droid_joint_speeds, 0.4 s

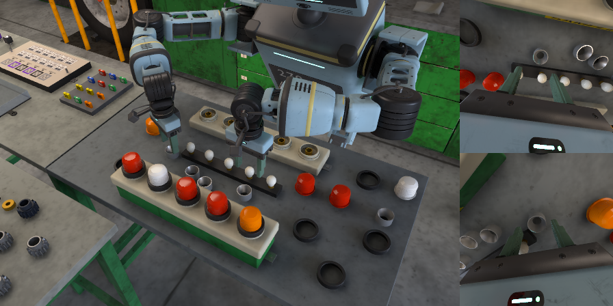R joints 130 44 -101 99 -83 85 -107, 533 -233 51, 0 0 -100, -33 -94 0, 58. L joints 134 19 -95 88 103 -90 68, 529 58 110, 0 0 -100, 0 -100 0, 57. Torso joints 362. Base. Camera 1087 434 816, -56 -44 -70, -58 81 -4

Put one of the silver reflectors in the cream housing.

[0.00, 0.00, 0.00, 0.00, 0.00, 0.00, 0.01, 0.47, -0.18, -0.08, -0.15, -0.11, -0.15, 0.21, -0.05, 0.48, -0.003, 0.000, 0.000, 0.000]
